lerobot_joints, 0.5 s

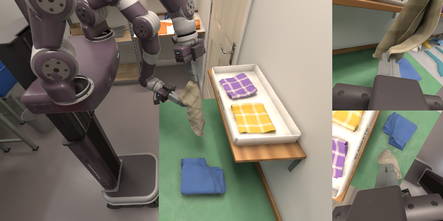R joints -24 22 19 101 -32 38 102, 456 -94 1244, 19 -27 -94, -80 -60 0, 2. L joints -23 60 66 71 -15 -95 1, 416 -25 1049, 77 -61 -20, -60 -79 10, 2. Torso joints 983. Base. Camera 371 -630 1653, -4 68 -73, 100 -2 -7
{"right_j1.pos": -23.7, "right_j2.pos": 22.5, "right_j3.pos": 18.8, "right_j4.pos": 101.2, "right_j5.pos": -31.8, "right_j6.pos": 37.6, "right_j7.pos": 102.3, "right_grip.pos": 2, "left_j1.pos": -23.0, "left_j2.pos": 60.0, "left_j3.pos": 66.2, "left_j4.pos": 70.8, "left_j5.pos": -15.3, "left_j6.pos": -94.8, "left_j7.pos": 1.4, "left_grip.pos": 2, "t1.pos": 983.3, "forward.pos": 0.0, "left.pos": 0.0, "turn_left.pos": 0.0}

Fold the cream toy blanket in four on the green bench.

{"right_j1.pos": -15.9, "right_j2.pos": 19.0, "right_j3.pos": 20.0, "right_j4.pos": 109.6, "right_j5.pos": -30.5, "right_j6.pos": 24.2, "right_j7.pos": 77.2, "right_grip.pos": 1, "left_j1.pos": -25.2, "left_j2.pos": 44.8, "left_j3.pos": 68.5, "left_j4.pos": 84.9, "left_j5.pos": -5.1, "left_j6.pos": -90.2, "left_j7.pos": -7.5, "left_grip.pos": 0, "t1.pos": 983.3, "forward.pos": 0.0, "left.pos": 0.1, "turn_left.pos": 0.0}
